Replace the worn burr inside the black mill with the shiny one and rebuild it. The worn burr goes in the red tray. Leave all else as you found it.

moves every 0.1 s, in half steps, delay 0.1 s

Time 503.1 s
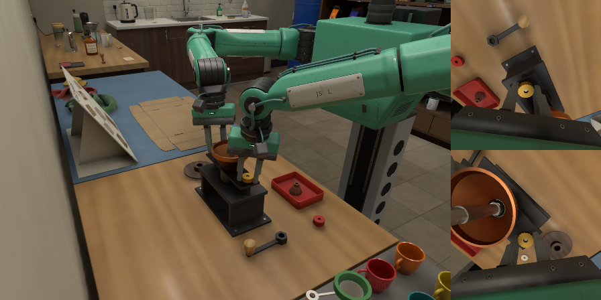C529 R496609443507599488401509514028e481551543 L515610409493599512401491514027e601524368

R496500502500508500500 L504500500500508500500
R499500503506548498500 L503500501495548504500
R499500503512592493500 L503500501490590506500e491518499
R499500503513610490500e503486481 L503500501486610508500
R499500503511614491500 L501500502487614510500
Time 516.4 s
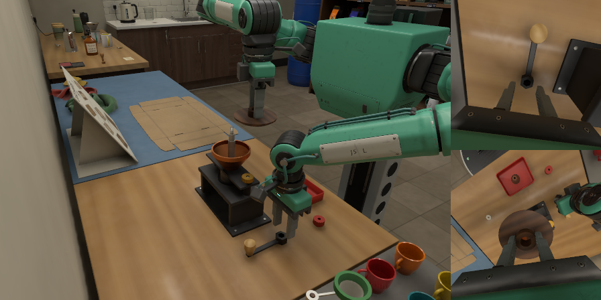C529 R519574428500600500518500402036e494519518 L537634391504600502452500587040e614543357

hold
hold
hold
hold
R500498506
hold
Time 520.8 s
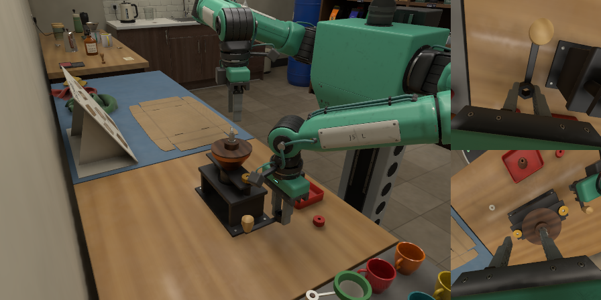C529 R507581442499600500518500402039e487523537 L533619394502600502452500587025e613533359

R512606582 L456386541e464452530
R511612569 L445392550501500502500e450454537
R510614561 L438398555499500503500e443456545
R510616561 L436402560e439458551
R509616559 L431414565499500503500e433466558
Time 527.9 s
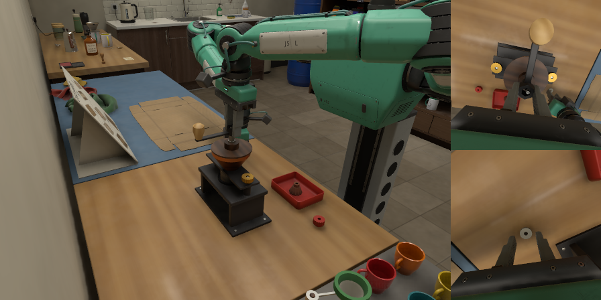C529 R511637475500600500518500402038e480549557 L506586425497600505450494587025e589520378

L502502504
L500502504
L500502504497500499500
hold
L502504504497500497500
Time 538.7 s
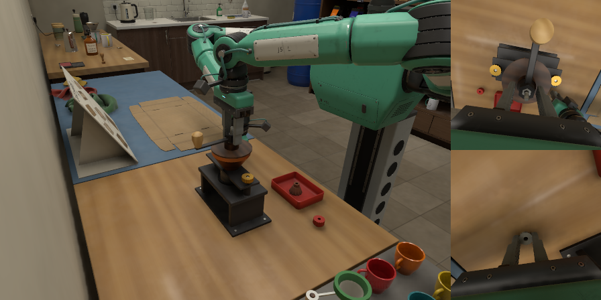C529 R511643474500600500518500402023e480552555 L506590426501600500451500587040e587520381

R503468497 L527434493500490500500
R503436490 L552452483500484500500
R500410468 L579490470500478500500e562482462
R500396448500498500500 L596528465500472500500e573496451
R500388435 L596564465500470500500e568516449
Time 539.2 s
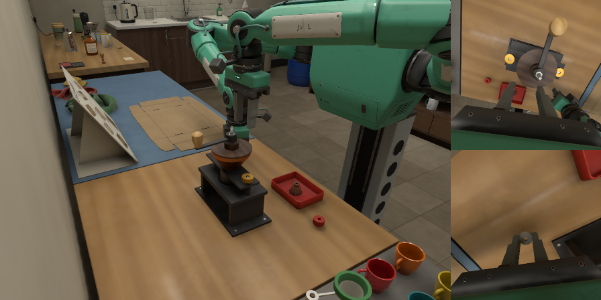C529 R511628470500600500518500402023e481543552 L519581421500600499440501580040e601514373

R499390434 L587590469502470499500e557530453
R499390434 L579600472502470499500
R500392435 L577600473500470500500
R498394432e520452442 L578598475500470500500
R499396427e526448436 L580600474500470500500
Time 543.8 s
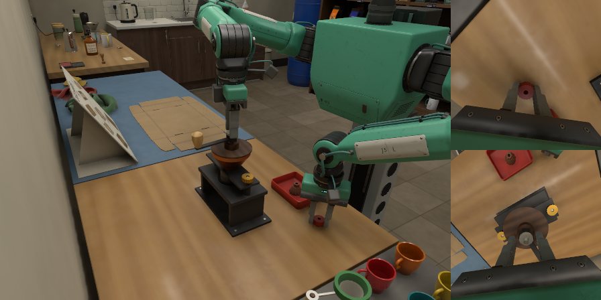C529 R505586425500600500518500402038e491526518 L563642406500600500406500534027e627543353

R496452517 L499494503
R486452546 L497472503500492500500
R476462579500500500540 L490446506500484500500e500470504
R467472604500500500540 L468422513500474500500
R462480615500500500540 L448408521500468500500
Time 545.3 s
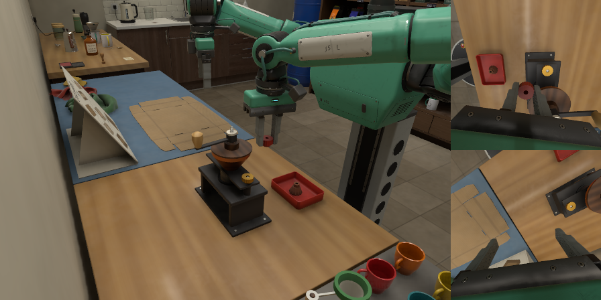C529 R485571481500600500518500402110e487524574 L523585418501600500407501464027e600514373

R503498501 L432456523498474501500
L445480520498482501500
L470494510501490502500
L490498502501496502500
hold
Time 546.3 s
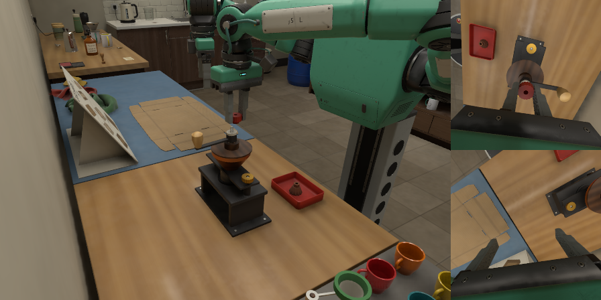C529 R485571481500600500518500402110e487524574 L508577423500600500415500447027e591511382

R504498498 L506498500
R505498496 L507500497
hold
hold
hold
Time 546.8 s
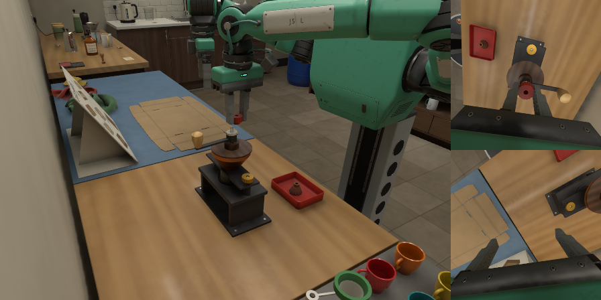C529 R485571480500600500518500402110e487524574 L508577423500600500415500447027e591511381

L494502511
L487506520499500498500
L492510516
L499514507
L502512499
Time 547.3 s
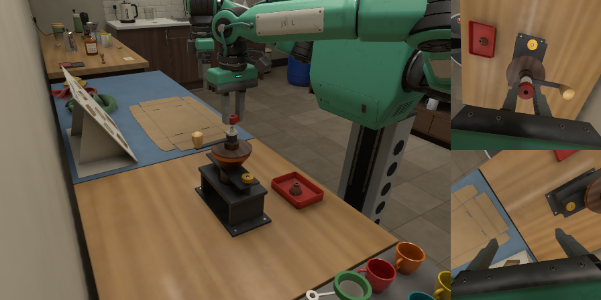C529 R485571480500600500518500402110e487524574 L506580426501600499415501447027e588513383

L502510499
L503510501
L503510501
L502508499
L504506498
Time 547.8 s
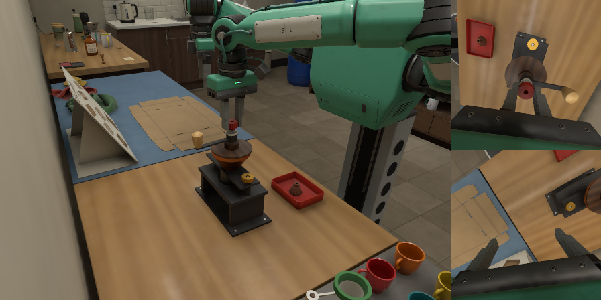C529 R485571480500600500518500402110e487524574 L506583426501600499415501447027e587514383

hold
hold
L503502501501546502500e497510497
L503502501501594502500
L503502501501610502500
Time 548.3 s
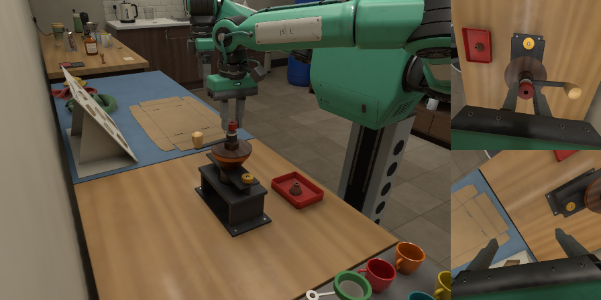C529 R485571480500600500518500402110e487524574 L506583426500600499403500478027e587516382

L503502501500614500500e495532487
L503502501500614500500
L503502501500614500500e496528491
L503502501500614500500
L502502499500614500500e495526493
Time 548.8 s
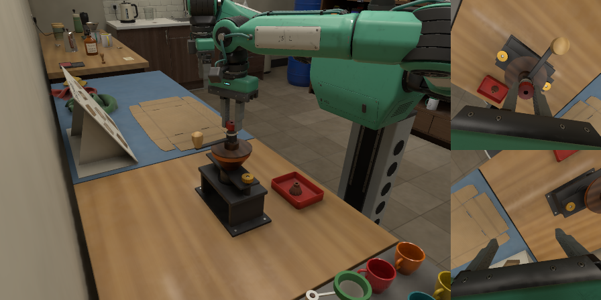C529 R485571480500600500518500402110e487524574 L506583426500600500433500574027e586523379

L504502498500612500500
L504502498500614500500
L504502498500614500500e492522497
L503502501500614500500
L502502499498612501500
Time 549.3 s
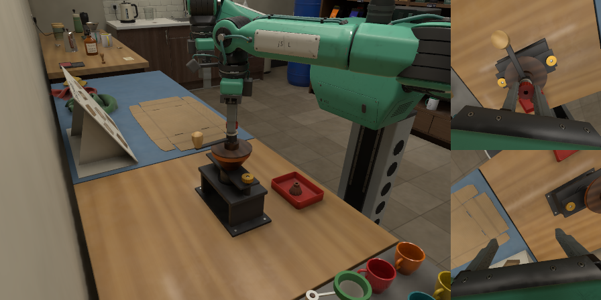C529 R485571480500600500518500402110e487524574 L506583426500600501531500595027e586529377

L502502499498614501500e493520499
L504502498498614501500
L504502498498612501500
L504502498498612501500e494516500
L504502498498614501500
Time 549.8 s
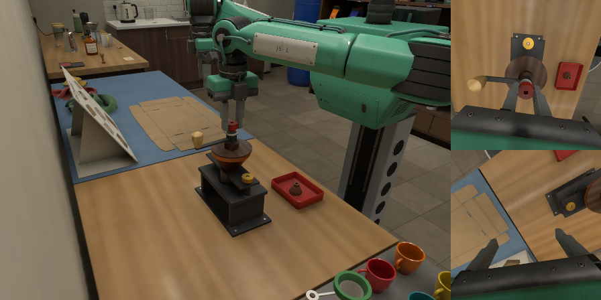C529 R485571480500600500518500402110e487524574 L506583426500600501598499519027e585534376

L504502498498612501500
L502502499498614501500e493514503
L502502499498614501500
L504502498499614503500
L504502498499614503500e496514500
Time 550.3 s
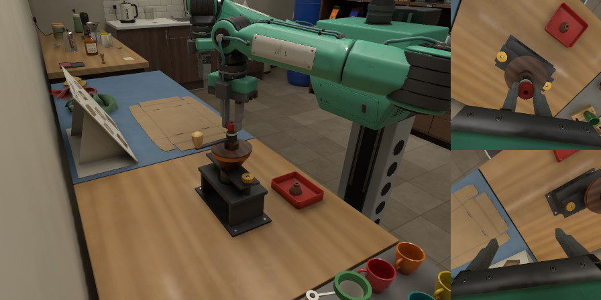C529 R485571480500600500518500402110e487524574 L506583426501600501565500424027e584538376

L504502498499614503500
L504502498499614503500e497514499
L502502499499606503500
L502502499499566503500
L502502499501524502500
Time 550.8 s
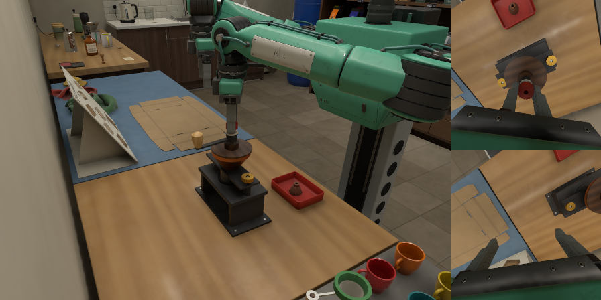C529 R485571480500600500518500402110e487524574 L506583426501600500480500402027e583540376

hold
hold
L502500499501500502515
L502500499499492503500
L502498499499450503500e504494498
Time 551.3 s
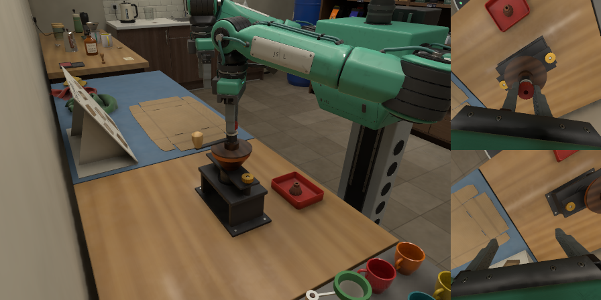C529 R485571480500600500518500402110e487524574 L506583426501600500480500402042e583540376

L504496500501406502500
L504496500501386502500e503488501
L503500501501382502500
L503498501500380500500e501490502
L503498501502380499500e501488502
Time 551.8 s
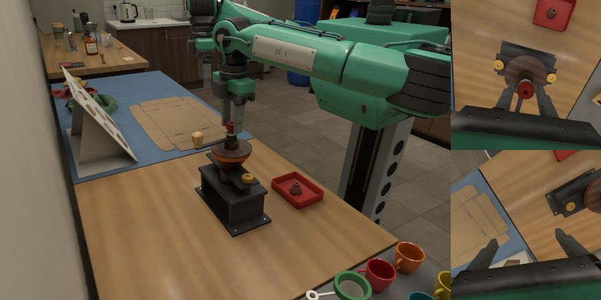C529 R485571480500600500518500402110e487524574 L506583426500600500572500431042e584537376

L503498501501380502500
L502498499500382500500e502486504
L502498499500380500500
L503498501500382500500e502486504
L504498500501380502500
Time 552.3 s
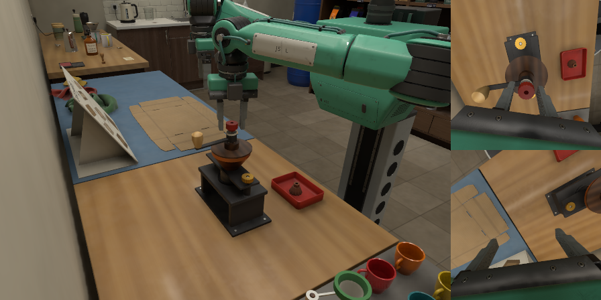C529 R485571480500600500518500402110e487524574 L505583426500600500594500535042e585533377

L504498500501382502500e502484504
L503498501503382501500
L502498499502382499500e500482506
L504498498502382499500
L503498501500382500500
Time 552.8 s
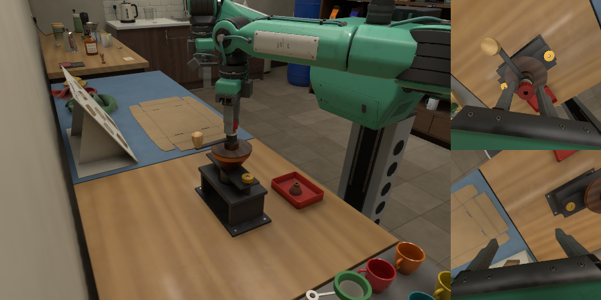C529 R485571480500600500518500402110e487524574 L506583426500600500509500600042e586528378

L504498500500382500500e500484506
L504498498500380500500
L502498499501380502500e501478508
L502498499501380502500
L503496501501382502500e500476511
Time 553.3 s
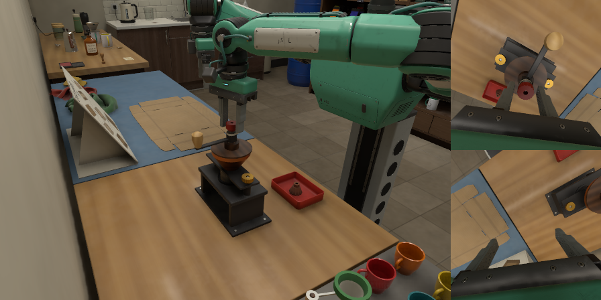C529 R485571480500600500518500402110e487524574 L505583426500600500414500551042e586522380

L504498500502382499500
L504498500502382499500e501476513
L502500499500390500500
L502498499499416503500
L503498501501450502460
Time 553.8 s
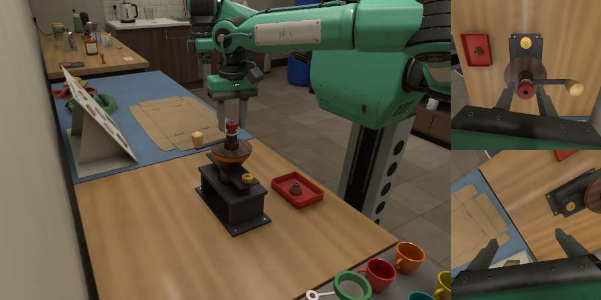C529 R485571480500600500518500402110e487524574 L506583426500600500411500455042e587515382

L504498498500480500460
L504498498500494500462
hold
L504498498500508500500
L504498498500548500500e496508500
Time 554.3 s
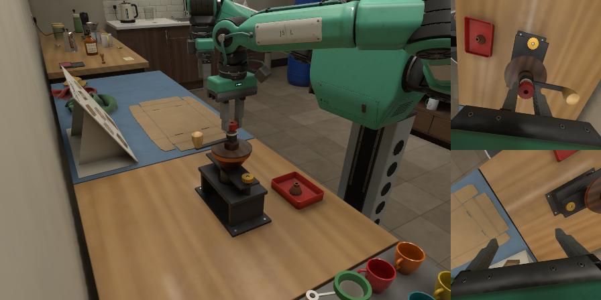C529 R485571480500600500518500402110e487524574 L506583426500600500414500448027e587515382

L504498498500590500500
L504498498498608501500
L502498499498612501500e492530490
L502498499500612500500
L502498499498612501500e493524494
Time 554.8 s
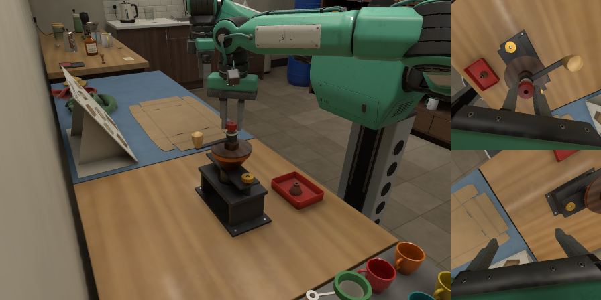C529 R485571480500600500518500402110e487524574 L506583426500600500408500540027e587522379

L502498499498612501500
L502498499498612501500e494522496
L502498499498614501500
L502498499498614501500e493520499
L500498500498612501500
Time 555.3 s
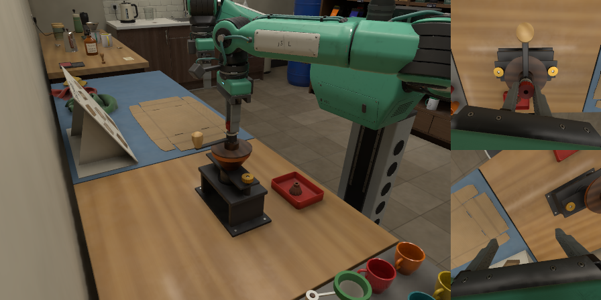C529 R485571480500600500518500402110e487524574 L506583426500600501490499600027e586527378

L500498500498612501500e493520499
L500498500499612503500
L500498500499612503500e495518498
L501498502499612503500
L501498502499612503500e496514500
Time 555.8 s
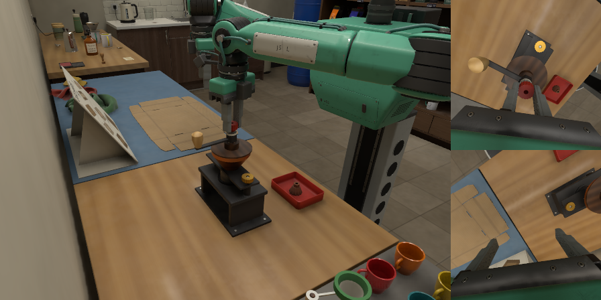C529 R485571480500600500518500402110e487524574 L506583426501600501582499558027e585532377

L501498502499612503500
L501498502499614503500
L503498501499614503500e496514500
L503498501501612502500
L503498501501612502500e497514499
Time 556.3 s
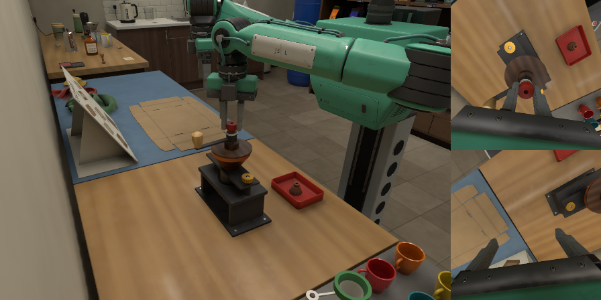C529 R485571480500600500518500402110e487524574 L506583426501600500590499457027e584536376

L503498501501614502500
L503498501501614502500e496514500
L503498501501612502500
L504498500500612500500
L504498500500604500500e496510502
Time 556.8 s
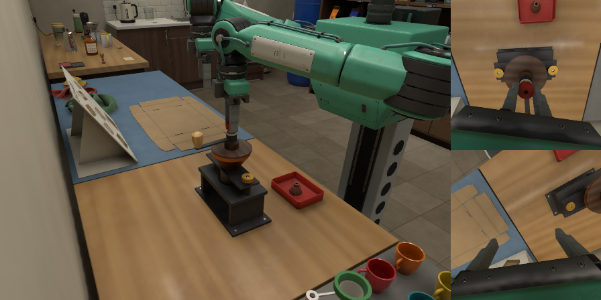C529 R485571480500600500518500402110e487524574 L505583426501600499507499400027e583540376

L504498500500564500500
L504498500500522500500
hold
hold
L504498500500500500515
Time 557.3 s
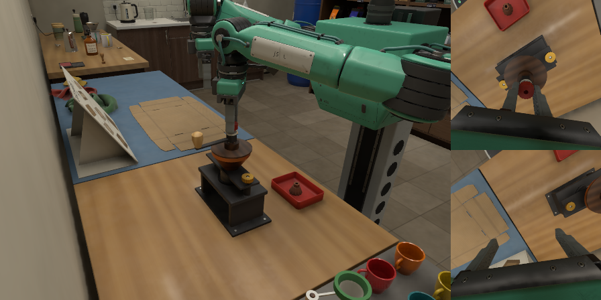C529 R485571480500600500518500402110e487524574 L505584426500600500478500403027e583540376

hold
hold
L502498499
L502498499500490500500
L502500499501450502500
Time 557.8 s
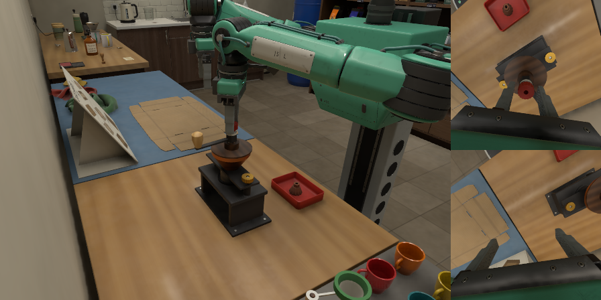C529 R485571480500600500518500402110e487524574 L506583426501600500480500402042e583540376

L502498499501406502500e502496499
L504498500502386499500e501488502
L504498500502382499500
L502498499500382500500e501492502
L502498499500380500500
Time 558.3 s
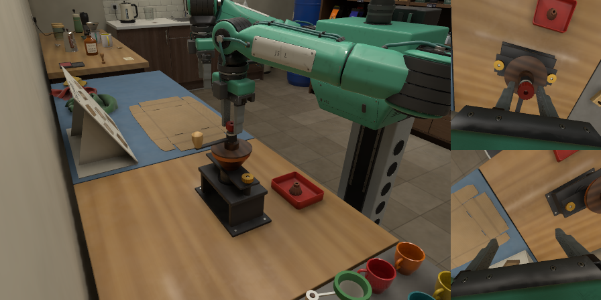C529 R485571480500600500518500402110e487524574 L506584426500600500572500431042e584537376

L503498501500382500500e500486504
L503498501500380500500
L503496501500382500500e502484504
L504498500500382500500
L504498498501380502500e500484504
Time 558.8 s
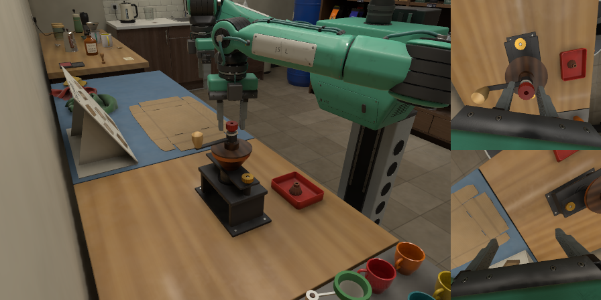C529 R485571480500600500518500402110e487524574 L505583426500600500594500535042e585533377

L504500498501382502500
L503498501500382500500
L503498501502382499500e499484507
L502498499500380500500
L504496498501380502500e500480506
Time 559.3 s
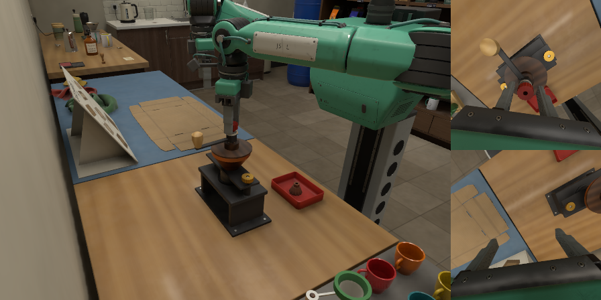C529 R485571480500600500518500402110e487524574 L505584426500600500509500600042e585528378

L504498500501382502500
L504498498503382501500e500482506
L503500501502382499500
L502498499500382500500e498478512
L503498501501382502500
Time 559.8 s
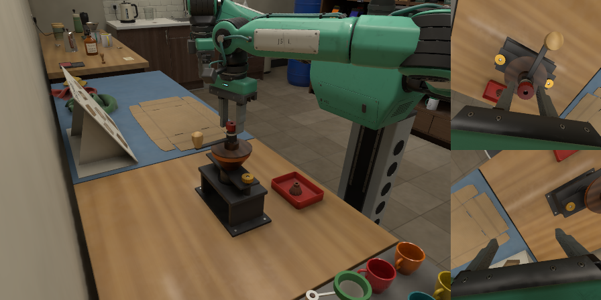C529 R485571480500600500518500402110e487524574 L505584426500600500415500552042e586522380

L504498500501380502500e502478510
L504498500500380500500
L502496499500386500500e499478513
L502498499501418502500
L503498501501452502460
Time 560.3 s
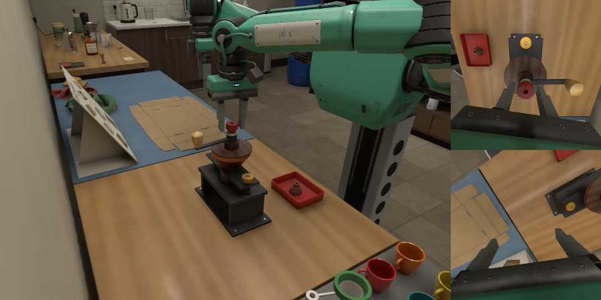C529 R485571480500600500518500402110e487524574 L505584426500600500411500455042e587516382

L504498500500478500460
L504498498500494500460
hold
L502498499500500500460
hold
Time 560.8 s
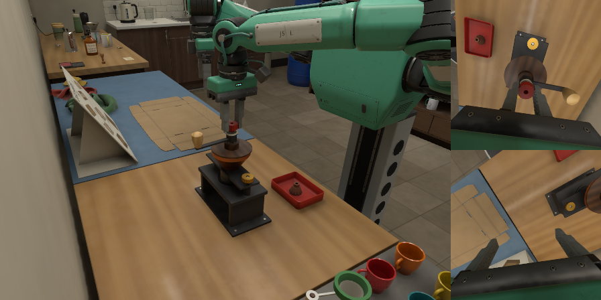C529 R485571480500600500518500402110e487524574 L506583426500600500416500446027e587515382

L503498501500508500500
L502498499500548500500e497510497
L502498499500590500500
L502500499500610500500
L502500499500614500500e493528492
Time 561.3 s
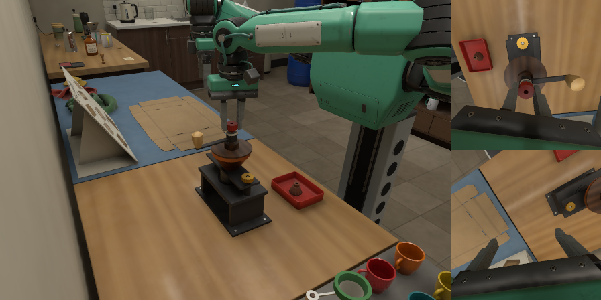C529 R485571480500600500518500402110e487524574 L506583426500600500400500499027e587519380

L502500499500614500500
L502500499498614501500
L502498499498614501500e491524495
L500498500498614501500
L500498500498612501500e491520499
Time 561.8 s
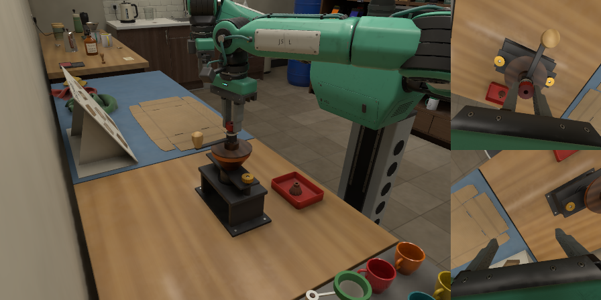C529 R485571480500600500518500402110e487524574 L506584426500600501449500586027e586525378

L500498500498614501500
L500498500498614501500
L500498500498614501500e493520499
L500498500498614501500
L500498500498614501500e494516500
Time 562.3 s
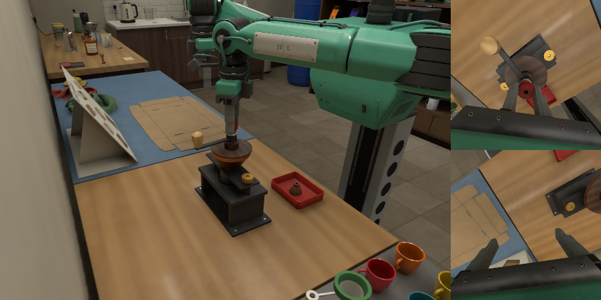C529 R486571480500600500518500402110e487524574 L506584426501600501550499586027e585531377

L501498502499614503500
L501498502499614503500e496516500
L501498502499616503500
L501498502499614503500e496514500
L501498502499614503500
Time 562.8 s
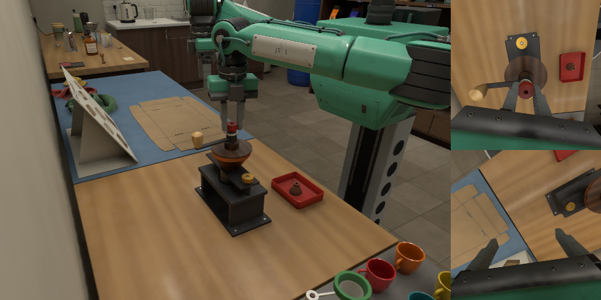C529 R485571480500600500518500402110e487524574 L506584426501600500600499498027e584535377

L501498502499614503500
L503498501501614502500e497514499
L503498501501612502500
L503498501501612502500
L503498501501614502500e497514499
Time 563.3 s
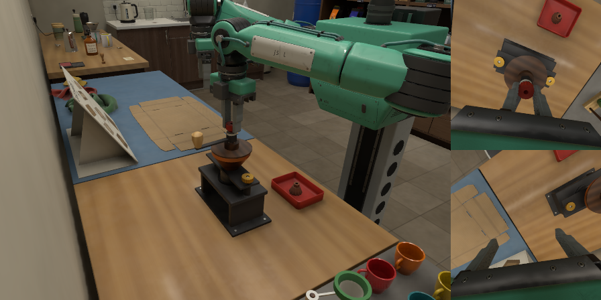C529 R485571480500600500518500402110e487524574 L506584426501600500547499412027e583539376

L503498501501612502500
L503498501501602502500
L503498501501566502500e496506502
hold
hold
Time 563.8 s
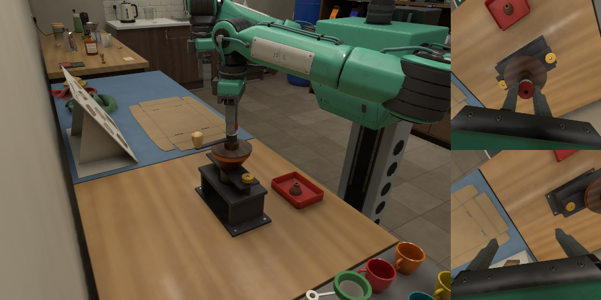C529 R485571480500600500518500402110e487524574 L506584426500600499478499402027e583540376

hold
L503498501503500501515
hold
hold
L504500498500500500500
L504500498500474500500
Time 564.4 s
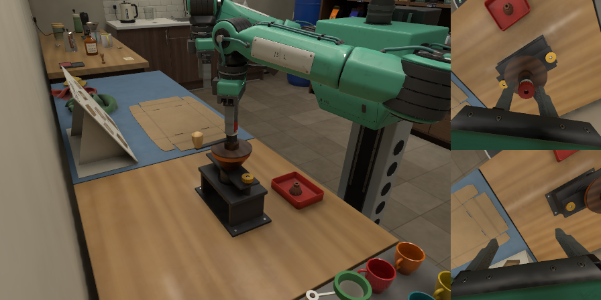C529 R485571480500600500518500402110e487524574 L505584426500600500478500402042e583540376

L503498501500426500500
L503498501500392500500e501492502
L503498501501382502500
L504498498501382502500e501488502
L504498498500382500500
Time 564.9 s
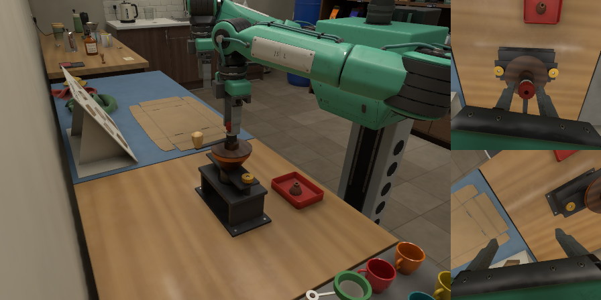C529 R485571480500600500518500402110e487524574 L505584426500600500555500417042e584538376

L502496499500382500500e498486505
L503498501502380499500
L503498501501380502500e501490502
L504498498500382500500
L504498498500380500500e500484504
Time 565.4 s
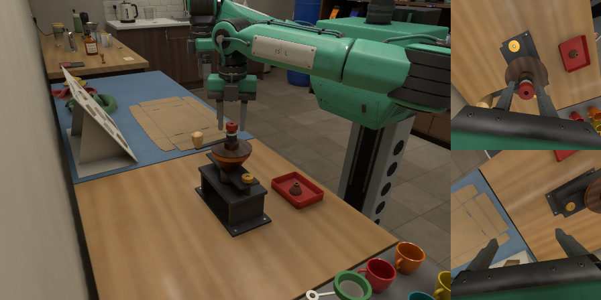C529 R485571480500600500518500402110e487524574 L505584426500600500599500514042e584534377

L503498501501382502500
L503498501501382502500e502486504
L503498501502382499500
L502498499502380499500e500482506
L504498498500382500500
